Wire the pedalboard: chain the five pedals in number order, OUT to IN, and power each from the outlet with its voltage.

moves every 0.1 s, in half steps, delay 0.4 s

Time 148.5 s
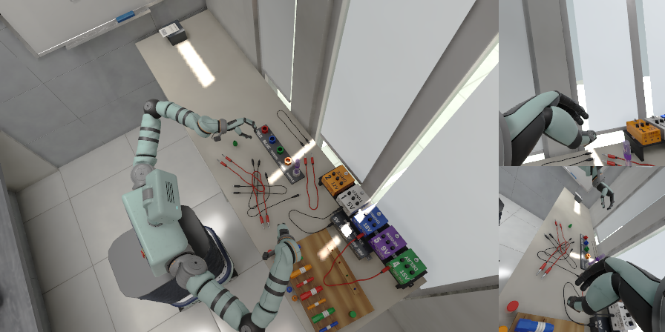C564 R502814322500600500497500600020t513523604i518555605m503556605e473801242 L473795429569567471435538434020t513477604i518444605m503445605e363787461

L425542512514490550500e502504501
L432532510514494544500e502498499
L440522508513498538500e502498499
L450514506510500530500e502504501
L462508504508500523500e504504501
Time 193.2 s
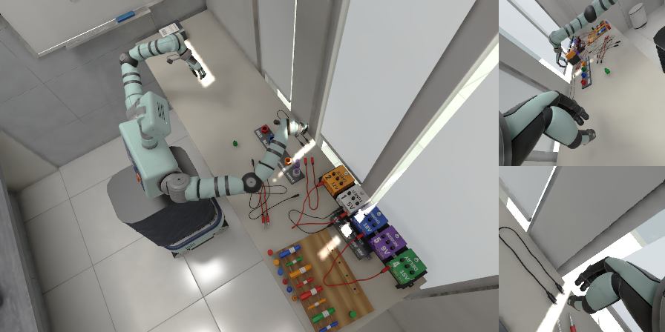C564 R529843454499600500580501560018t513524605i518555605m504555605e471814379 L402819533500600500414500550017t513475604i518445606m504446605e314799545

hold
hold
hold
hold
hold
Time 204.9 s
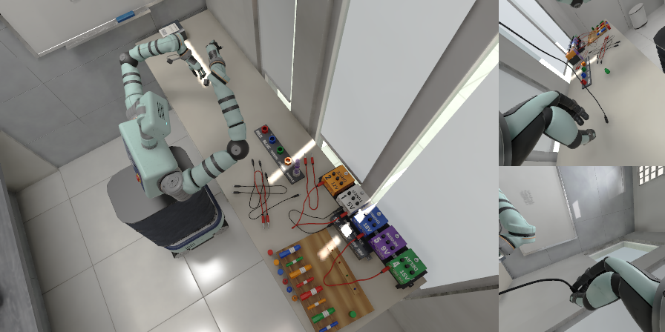C564 R436754508509562578460431560006t512529605i518546605m503549606e460781403 L402819533500600500414500550017t513475604i518445606m504446605e314798545

R520600459449510502500
R522602465451508503500
R521598469455506504500
R516584475464504504500
R509560481473502501500
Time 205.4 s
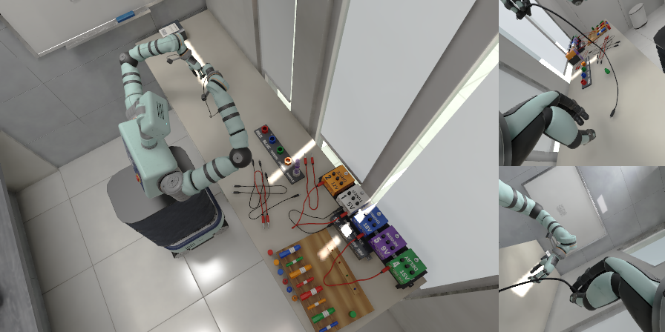C564 R431775492501588548456457579006t512529605i518546605m503549606e463780393 L402819533500600500414500550017t513475604i518445606m504446605e314798545

R505534486484502500500t503514495i499492497m501495497
hold
hold
R499496496
hold
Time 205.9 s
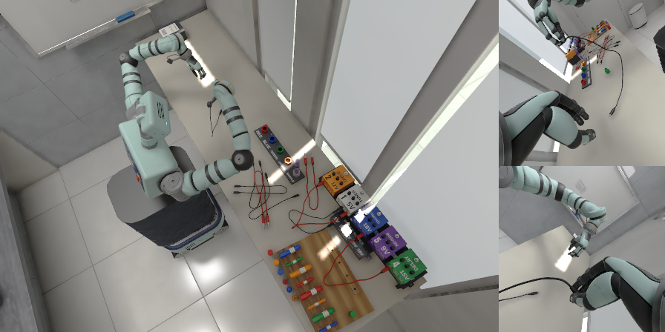C564 R436798485501599517460485591006t512529605i518546605m503549606e464783391 L402819533500600500414500550017t513475604i518445606m504446605e314798545

hold
L510520483500494500500
L522546465500488500500
L534568451500484500500
L544586440500480500500
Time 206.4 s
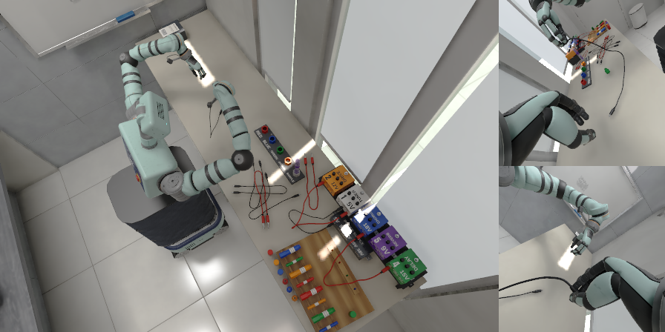C564 R436799485501599515461486591005t513530604i518547606m504548605e465783391 L402819533500600500414500550017t513475604i518445606m504446605e314798545

L549594437500478500500
L550594439499480498500
L546586450499482498500
L542576466499486498500
L531554483502492499500
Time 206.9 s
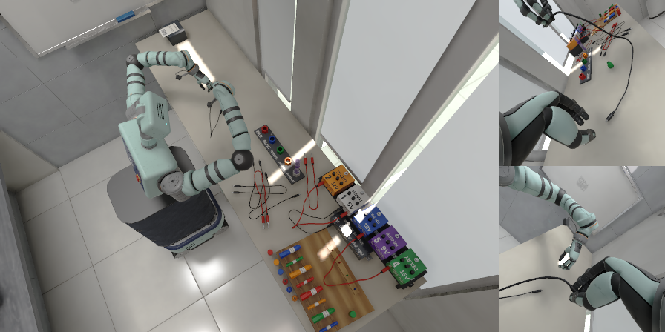C564 R436799485501599515461486591005t513530604i518547606m504548605e465783391 L411837522499600500407499538017t513475604i518445606m504446605e319806548

L518532497
L508514500
L501502498499500498500
hold
hold
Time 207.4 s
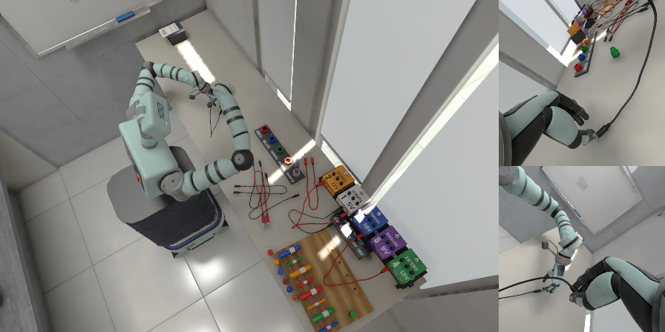C564 R436799485501599515461486591005t513530604i518547606m504548605e464783391 L422857513499600500403499526017t513475604i518445606m504446605e333822549

hold
hold
hold
L501496498
Rt501514495m500496498
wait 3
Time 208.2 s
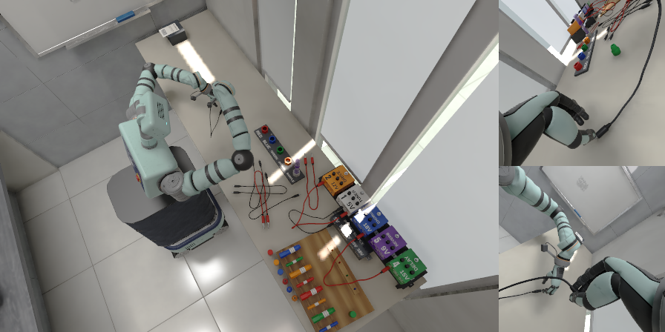C564 R436799485501599515461486591005t513530604i518547606m504548605e464783391 L423859513500600500403500526017t513475604i518445606m504446605e333824549

hold
L497500497
L497518488500506500500
L497536482500510500500
L498546486500508500500
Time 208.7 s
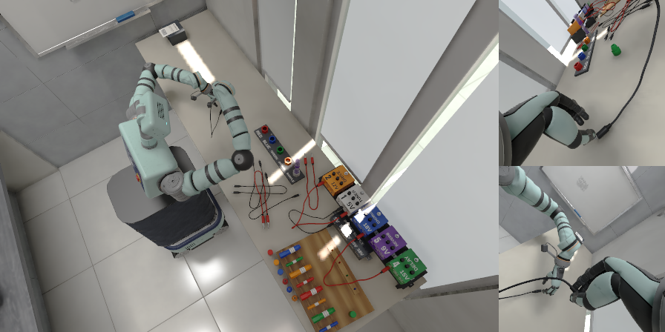C564 R436799485501599515461486591006t512530604i518547606m503549605e464783391 L423859513500600500403500526017t513475604i518445606m504446605e334824549

L498548492e502542491
L499534496
L499518498t500499501i500504500m500502501
Lt500496501i500506500m500504501
Lt500496500i500506500m500505500
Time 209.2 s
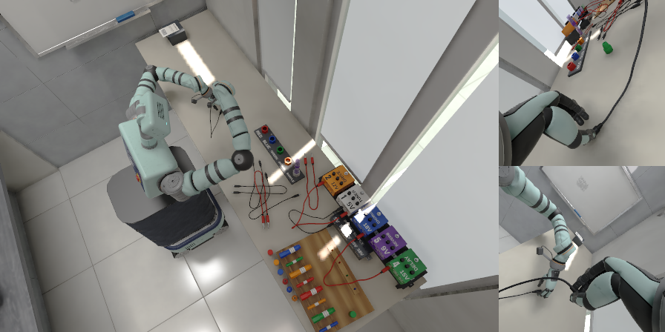C564 R436799485501599515461486591006t512530604i518547606m503549605e464783391 L423866511500600500405500531017t513475604i518445606m504446605e334828548

Lt500494500i500506500m500506500
Lt500493500i500506500m500506500
Li500506500m500506500
R499498498 L499502498t500495498i500503499m500502499
L499502498t501490496i499505497m500502498
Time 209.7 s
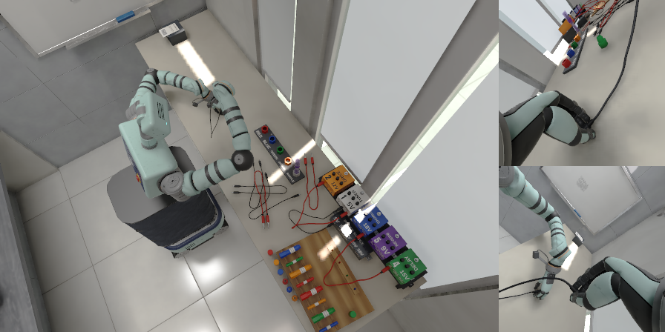C564 R436799484501599515461486591006t512530604i518547606m503549605e465783391 L423871511500600500405500531012t512474605i518450606m504449606e333832547

Lt501485494i499507496m500503497
Lt502484495i499507496m500504498
Lt501486496
R499496496 L499496498i500508497m500505498
R503498489 L499470498
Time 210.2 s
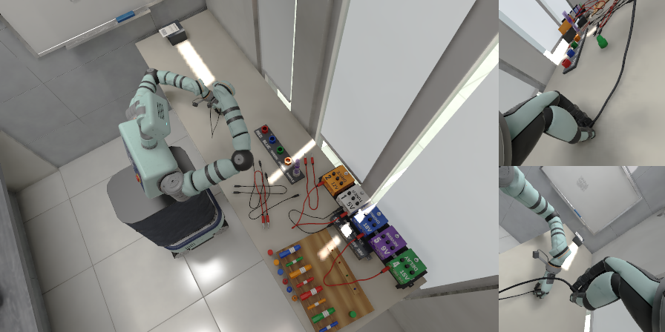C564 R436799484501599515461486591006t512530604i518547606m503549605e465783391 L423871511500600500405500531007t512473605i518454606m504452606e333832547

R509498481 L501438496
R518496468 L504406491500504500500
R526496460498498501500 L509386487500512500500
R537496454494496500500 L519380480500522500500
R547498452490496501500 L528380474500532500500
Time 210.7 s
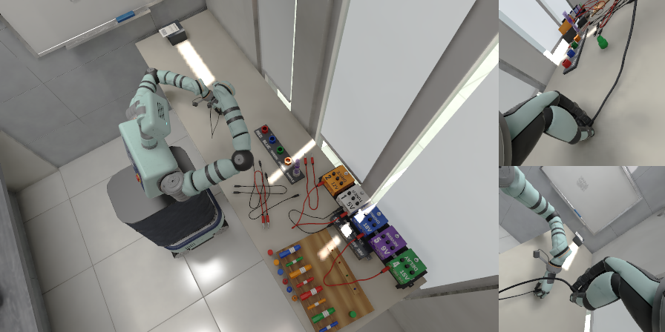C564 R436799484501599515461486591006t512530604i518547606m503549605e465783391 L423869511500600500405500531006t513471605i518454606m503452606e334831547

R553500444488496501500 L534386466500538500500
R557504437487494499500 L542392457500540500500
R561514427487494499500e505510449 L549400445500536500500
R565522418489494499500e504510445 L556412433500534500500
R569528411492494500500 L561432421500532500500
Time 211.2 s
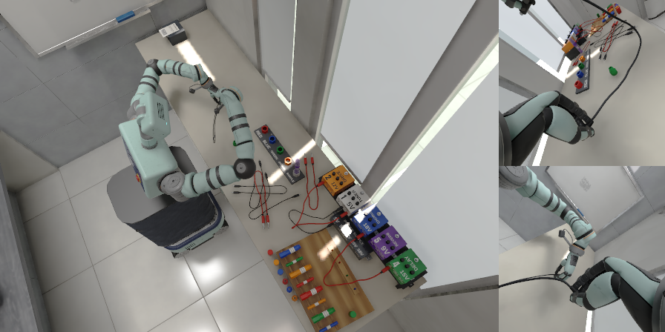C564 R445799474500599511459490591006t512530604i518547606m503549605e467785382 L427840507500600500411500546006t513471605i518454606m503452606e344816549

R572530408494492500500 L564452414499532498500
R571530410496492499500 L562470415499528498500
R565526418498494499500 L557482420499522498500
R548518435500494500500 L543490436499516498500
R530512457 L528496457499510498500
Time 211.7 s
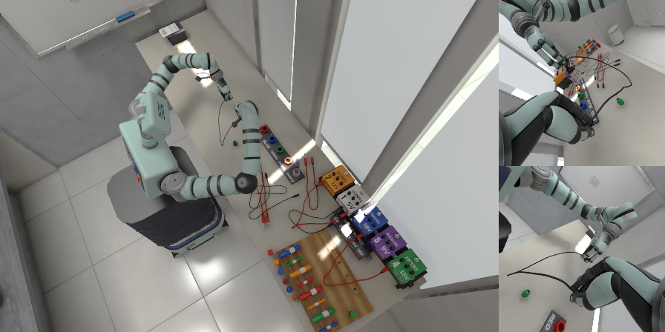C564 R463804453500600502454498589006t512530604i518547606m503549605e468788366 L441816491499600500432499573006t513471605i518454606m503452606e371805541

R513506480 L511498480499504498500
L499498498499502498500
L497498503
hold
hold
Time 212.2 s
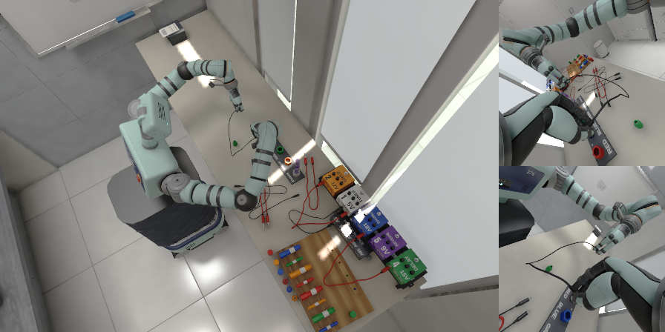C564 R479811433499600501449499586006t512530604i518547606m503549605e467794352 L456811472499600500448499585006t513471605i518454606m503452606e390801526

hold
hold
R497496503 L495498504
hold
hold
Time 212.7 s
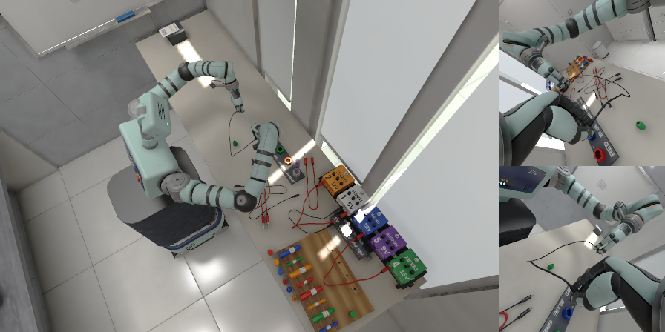C564 R479812433500600500449500586006t512530604i518547606m503549605e467794352 L456811472500600500449500586006t513471605i518454606m503452606e391801525

hold
hold
B500496500
B500490500
B501483500
B502476500
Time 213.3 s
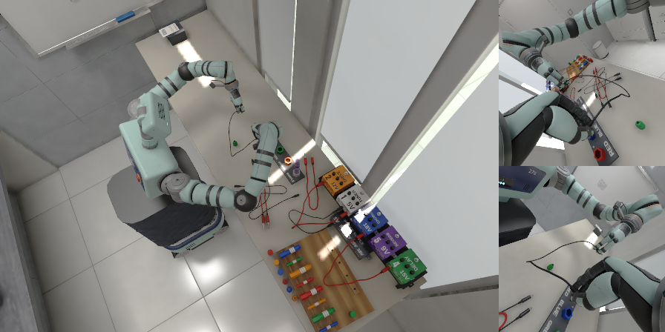C564 R479811433500600500449500586006t512530604i518547606m503549605e467794352 L456811472500600500449500586006t513471605i518454606m503452606e391801525

B502470500
B502463500
B502457500
B502452501
B502447500
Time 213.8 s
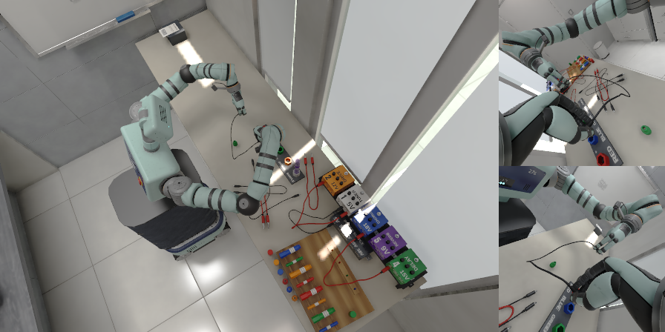C564 R483811428500600500449500586006t512530604i518547606m503549605e471794347 L459811467500600500449500586006t513471605i518454606m503452606e395801520

B503442500
B503438500
B503435500
B503433500
B504431500
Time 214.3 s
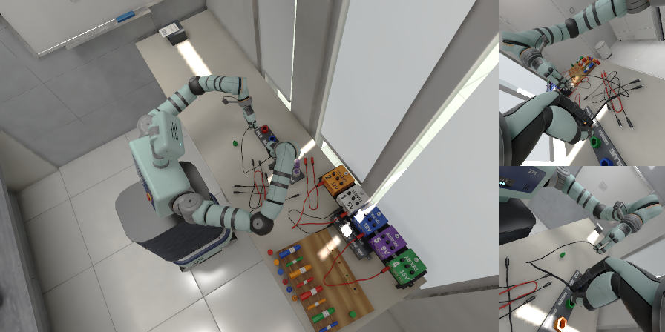C564 R496811408500600500449500586006t512530604i518547606m503549605e484794326 L473811446500600500449500586006t513471605i518454606m503452606e408801499

B504429500
B503428500
B503429501
B504430500
B504431500
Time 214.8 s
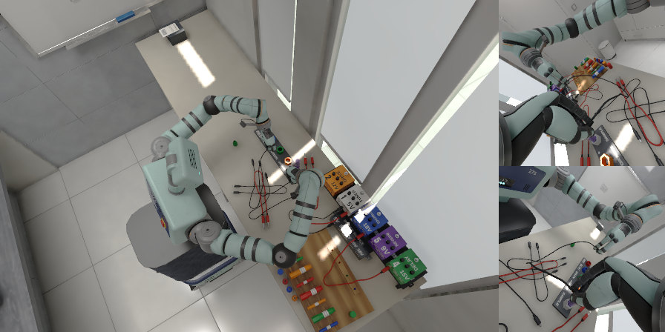C564 R517811377500600500449500586006t512530604i518547606m503549605e504794296 L493811416500600500449500586006t513471605i518454606m503452606e428801469

B503434500
B503437500
B503440500
B503444501
B502449501
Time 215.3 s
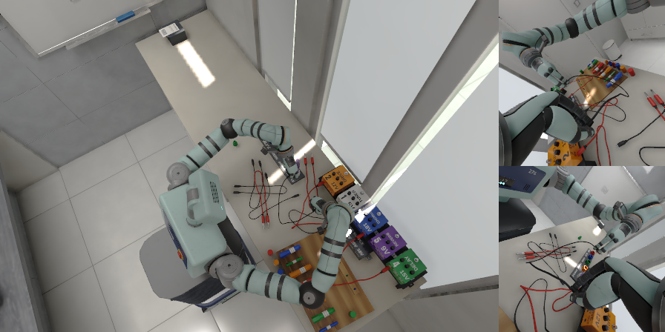C564 R538811344500600500449499586006t512530604i518547606m503549605e526794264 L515811383500600500449500586006t513471605i518454606m503452606e450801437

B502454500
B502460500
B502466500
B501473500
B501479500
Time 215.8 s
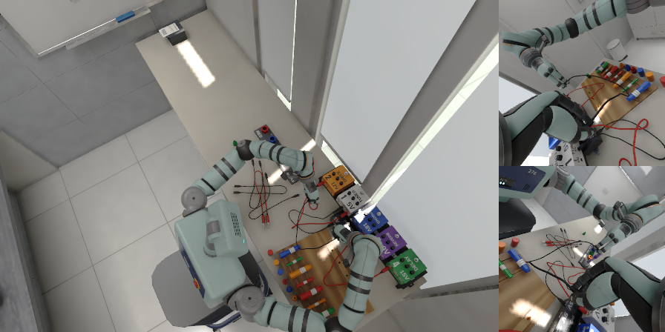C564 R557812318499600500449499586006t512530604i518547606m503549605e544794237 L533811356500600500448500586006t513471605i518454606m503452606e467801410

B501486500
B500493500
hold
hold
hold
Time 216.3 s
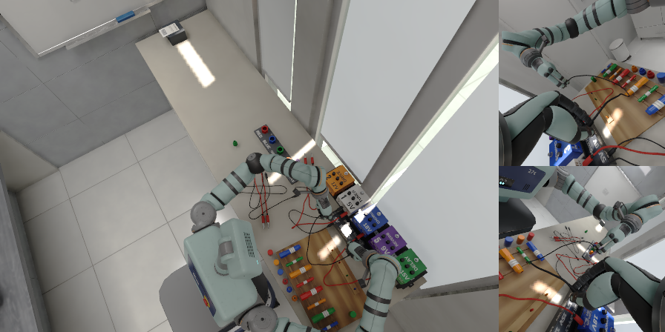C564 R566812303499600500449499586006t512530604i518547606m503549605e554794223 L543812342500600500448500586006t513471605i518454606m503452606e477801396

hold
hold
hold
hold
hold
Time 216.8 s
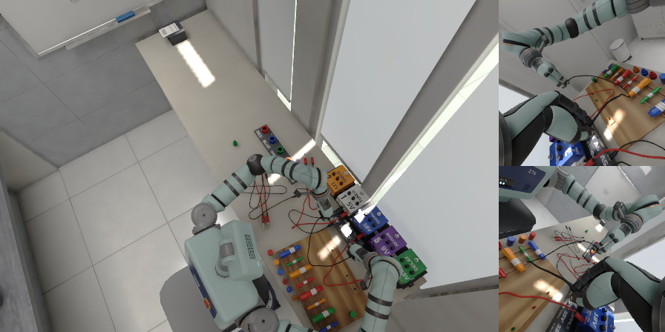C564 R567811302500600500449500586006t512530604i518547606m503549605e555794221 L543811341500600500448500586006t513471605i518454606m503452606e478801394

hold
R518498505 L509516489500504500500
R542502509500498500500 L524538475500508500500
R564516514500496500500m500496499 L535562468500508500500
R573532515499494498500 L539582467499510498500
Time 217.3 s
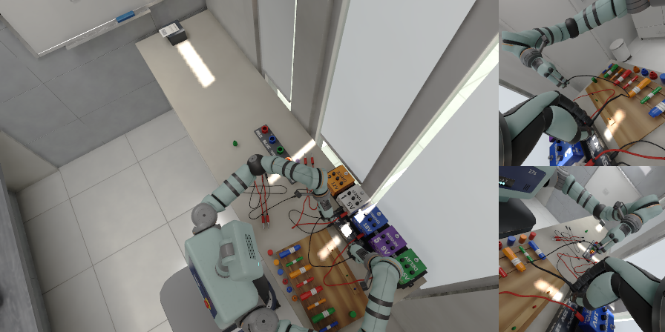C564 R567811302500600500449500586006t512530604i518547606m503549605e555794221 L543811341500600500448500586006t513471605i518454606m503452606e478801394

R561554512499494498500 L529594471499508498500
R544574511499494498500 L519600478501506498500
R530582510501494496500 L511602489
R522586511501494496500 L510604499499502498500
R517588510499496498500 L515604508i499509496m501506497
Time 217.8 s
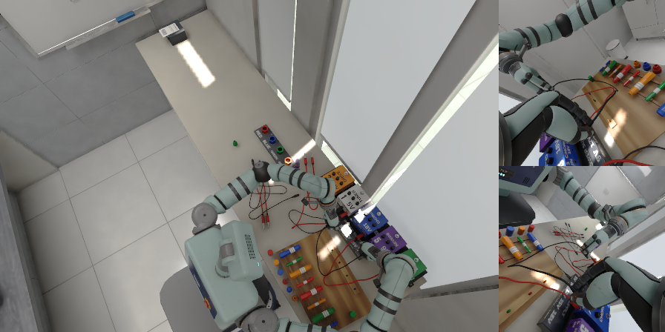C564 R580815305499600500446499584006t512530604i518547606m503549606e557797230 L551825334500600500454500589006t513471605i518454606m503452606e484810388

R515584510 L518598512
R510564508499498498500 L515576510
R505540505 L508548508
R501516502 L501520504
R496502501
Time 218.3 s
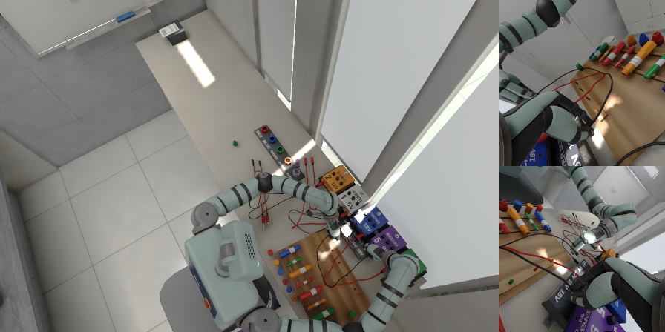C564 R589839307500600500441500581006t512530604i518547606m503549606e559809236 L556854332500600500457500590006t513471605i518454605m504452606e484828384

hold
hold
L502496506500506500500t501484494i499509496
L505496509500512500500t502481492i499512495m500507497
L505496509t502480492
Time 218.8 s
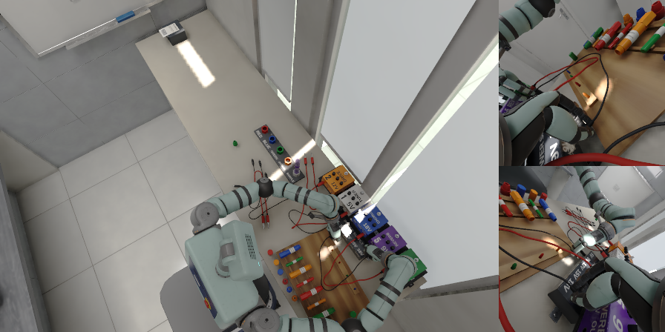C564 R592850309501600500441500580006t512530604i518547606m503549606e559814238 L559867334501600500457500590006t513471605i518454605m504452605e484834381

L504496507500502500500
L504496507i498513494m500508496
L504496507
hold
hold
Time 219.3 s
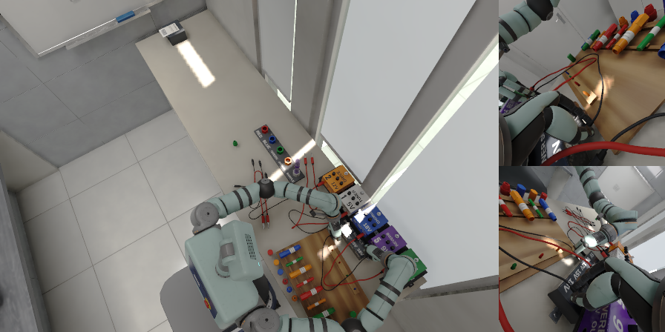C564 R592850309501600500441500580006t512530604i518547606m503549606e559814238 L560867335500600500462500593005t513471605i519454605m504452606e485833380

hold
L503498503t502475489i496516492m499510495
L505498505t502473488i496517491
L508498508
L509500510i499517492m501510495
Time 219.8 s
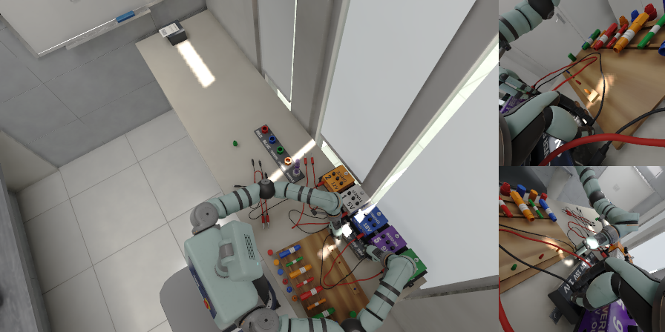C564 R591849309501600500441500581006t512530604i518547606m503549606e559814238 L561867336500600500462500593005t514471605i521455605m505452606e486833379

hold
L503498510t500476488i499520490
hold
hold
L503498510t498477489i498521490
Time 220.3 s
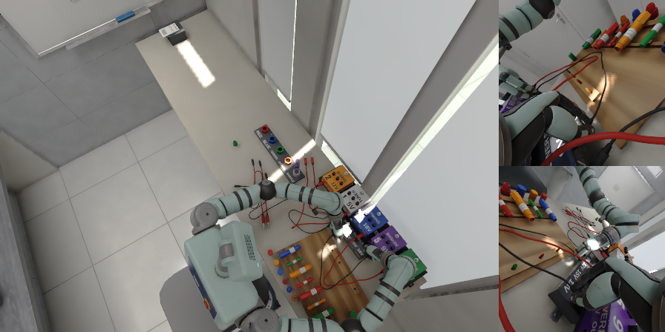C564 R592849308501600500441500581006t512530604i518547606m503549606e559815238 L562867336500600500463500593004t515469604i518452606m503453605e487832377

L504498513t498473487i499523489m501512494
L506498515t499473486i499524488
L506498513
Rt503514495m501495497 L505498511t502471484i498522488m499511494
hold
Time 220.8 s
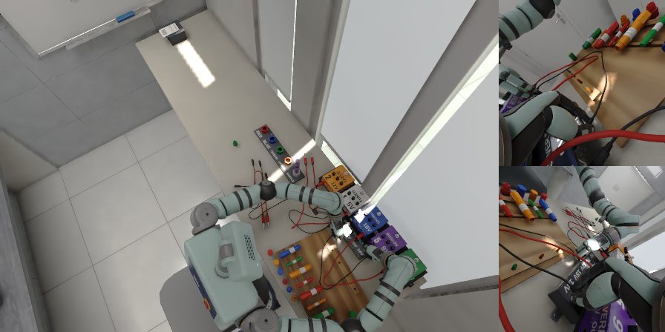C564 R592849308501600500441500581006t512530604i518547606m503549606e559814238 L563867336500600500463500593004t516469604i518452606m504453605e487832377

hold
hold
L497498505t499479490i496518492m499509496
R498498501t501510497i500494498m500497499 L492498502502500499500t499493498i498506498m499503499
L492498502t500501500i499499500m500499500
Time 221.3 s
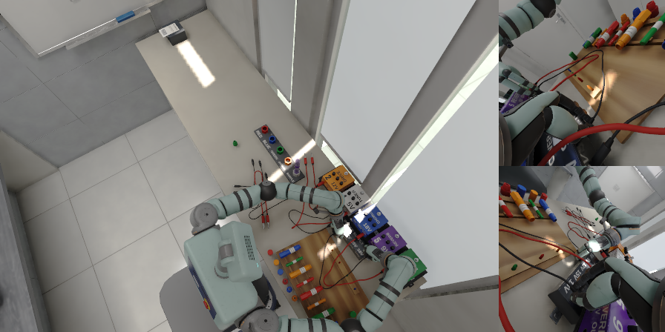C564 R591849308501600500441500581005t513530604i518547606m504549605e559815238 L564867337500600500463500593004t517468604i520452606m506452606e487832377

L492496502500500500500i497498500
R494494500i499494498 Lt500501500i499498500m501499500
R494494502 L494492500t500502500i500498500m501499500
L491482498t500506500i500495499m500495499
L489468497t498505500i499495499
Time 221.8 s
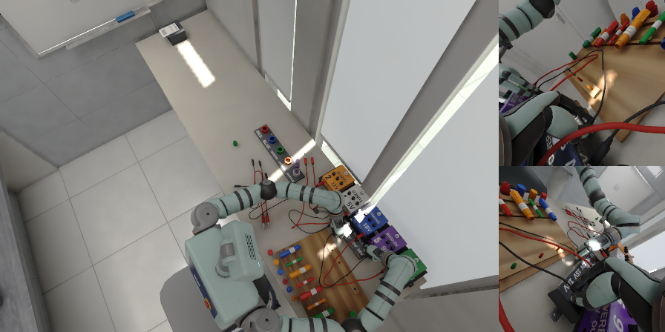C564 R592850309500600500441500580006t513530604i518547606m504549605e559815238 L563867338500600500463500593006t517470604i521451606m505450606e487832378

L491450496t497504500i498497499m498497499
L493432498500498500500t496502500m498500500
L494416500500492500500i499501500
L494410500500482500500
L497426503500466500500
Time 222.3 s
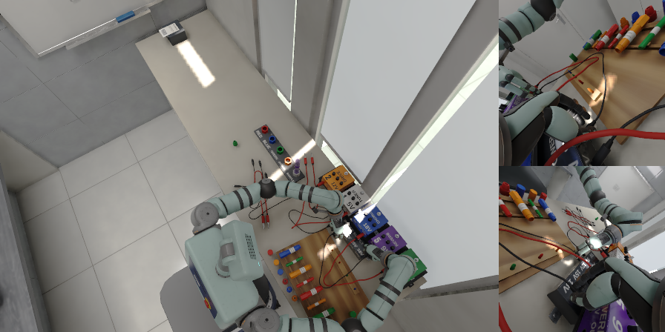C564 R592849309501600500441500581006t513530604i518548606m504549605e559814238 L562864337500600500463500593016t516474604i520446605m506445605e486831379

L500450506498452501500
L502466508498444501500
L502474508500446500500
L500480506500458500500
L499488504498472501500
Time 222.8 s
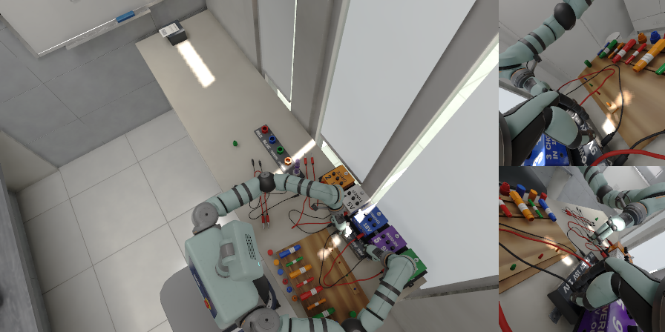C564 R592849309501600500441500581006t513530604i518548606m504549605e559814238 L561844337500600501449499586018t513476604i518445605m504445605e486820383

L499494502500486500500
hold
hold
hold
R501496502501494502500t502514495i499491496m500495498
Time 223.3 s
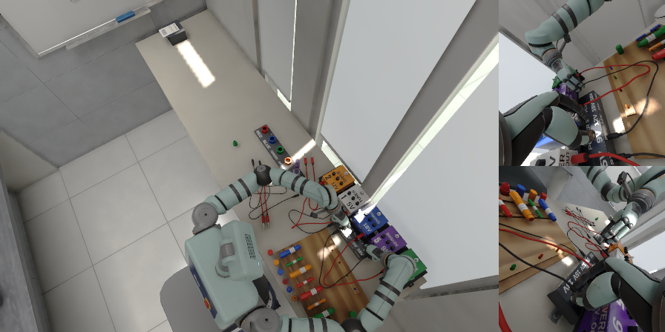C564 R591849309501600500441500581006t513530604i518548606m504549605e559814238 L562838339499600500418500558018t513476604i518446605m504445605e483815388

R505496505501488502500i499490496
R507498504t502515495
R505496505i499491497m500495498
R505496503
R505496503 L496496499
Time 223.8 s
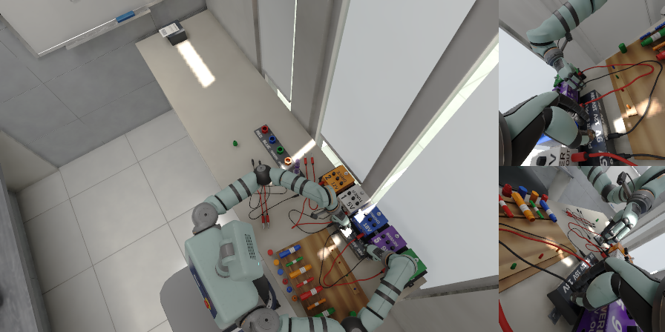C564 R592849309499600501438499579006t513530604i518547606m504549605e559814239 L562838339500600500417500556018t513476604i518446605m504445605e483814388

Ri499489496m500494498
Rt502516494i499487495m500493497
Rt502518493i499486494m500492496
Rt501519492
R501496502t502522490i498484493m501491496
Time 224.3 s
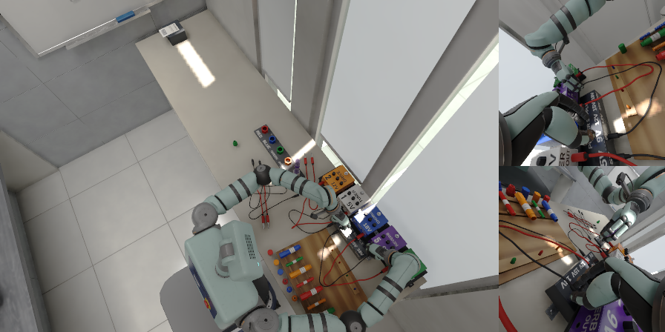C564 R594849310499600500436499577005t513531604i518548606m504549606e559814244 L562837339500600500417500556018t513476604i518446605m504445605e483814388

R502496501t502525488i497482492m501491496
R503496503t502526487m501490495
R505496505e499506525
R505496505t501525488i497481491e499508527
R505498505
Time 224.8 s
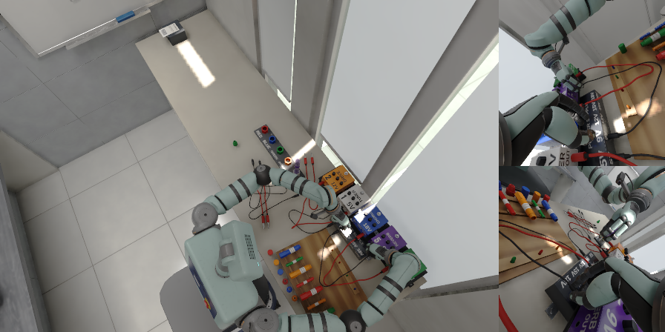C564 R595849310499600500436499577004t514531604i521547606m504549605e559814245 L562838339500600500417500556018t513476604i518446605m504445605e483814388

R505498503
hold
hold
R504496501499500498500
R504496501
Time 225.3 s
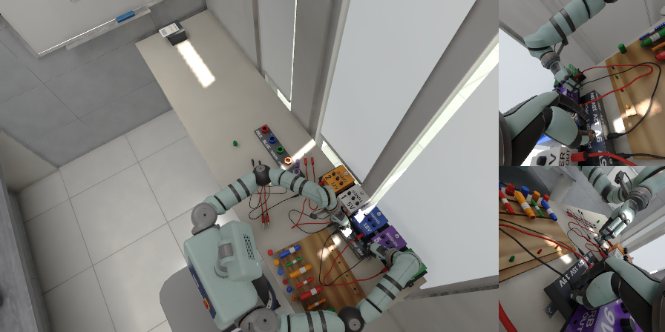C564 R595849311499600500436499577004t514532604i517549606m504549606e559815248 L562837339500600500417500556018t513476604i518446605m504445605e483814388

R504496501t501523489
R507496502
hold
Rt502524488i500479490
hold
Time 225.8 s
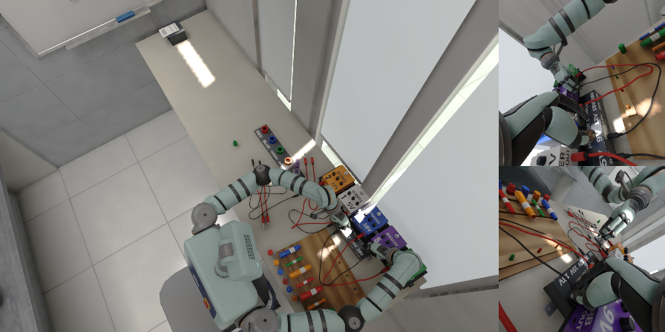C564 R596849311499600500436500577004t514532604i517549606m504549606e559815249 L562837339500600500417500556018t513476604i518446605m504445605e483814388

hold
R499496498t501512495i500489496m500495498 L485496514500498500500t500501500i499499500m500499500
R494496493t499500500i500499500m500499500 L471492531500496500500
Rt500499500i500501500m500501500 L460488544500494500500i500499500
R495496495t500499500i499502500m500501500 L451482549500494500500
R493494496t500498500i499502500m500502500 L445480550500494500500
